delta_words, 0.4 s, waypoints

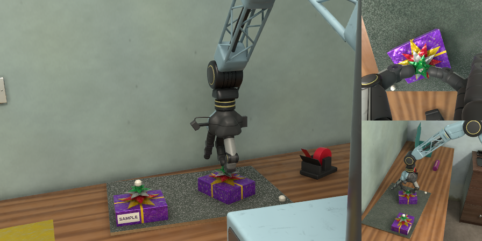R 114 421 1145, -1 100 1, -16 -1 99, 25, tips 0 -26 157, 30 113 167, 0 23 160, -30 113 166. Camera 509, -1 23 97, 100 5 0

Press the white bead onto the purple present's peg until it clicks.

R up 4 open 1t500500500i500507494m500501500r500511491
